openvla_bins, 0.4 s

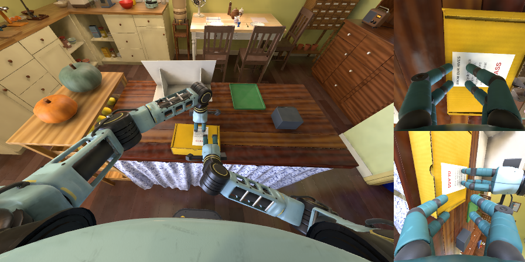R 54 53 573, 2 -36 93, -3 -93 -36, 39, tips 19 -28 131, 19 27 131, -19 27 131, -19 -27 131. L 16 -21 684, 0 57 82, -3 82 -57, 22, tips 18 19 131, 19 -19 131, -19 -19 131, -19 19 131. Base. Head 3 55. Camera 1540, 0 -57 -82

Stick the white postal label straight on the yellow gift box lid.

198 113 130 154 125 99 91 128 128 128 128 128 128 128 128 128 128 128 128 128 140 106 128 129 130 54 128 128 128 128 131 127 128 131 127 128 128 128 128 128 128 128 128
